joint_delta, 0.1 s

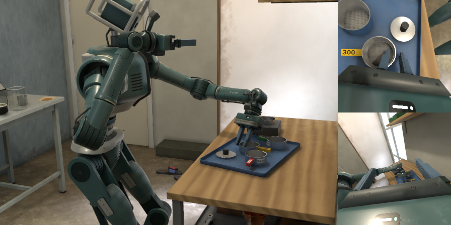R joints 30 65 25 135 -67 59 7, 335 -204 480, 56 82 -7, 82 -57 -4, 110. L joints 61 18 -57 58 -90 91 -87, 526 61 37, -28 -50 -82, -87 49 -1, 26. Torso joints 385. Base. Camera 643 -1630 626, -23 94 -26, 97 23 -3

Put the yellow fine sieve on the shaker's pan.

L499502501502500498504474
